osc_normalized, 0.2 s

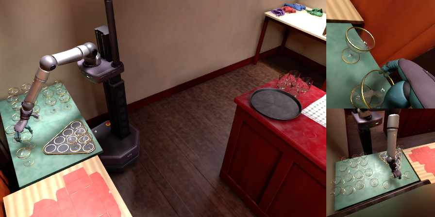R 698 36 108, 0 0 -100, 96 27 0, 81, tips 15 -1 125, 24 95 126, 6 94 125, -9 41 58, -21 40 53. Base. Camera 893 1605 1483, -53 -53 -66, -71 70 0

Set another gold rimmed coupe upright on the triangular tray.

[-0.122, 0.075, 0.169, -0.002, 0.005, 0.013, -0.38, 0.000, 0.000, 0.000, 0.000, 0.000, 0.000, 0.000, 0.000, 0.000, -0.006, 0.005, -0.009, -0.002, 0.006, -0.011, 0.000, 0.000, 0.000]
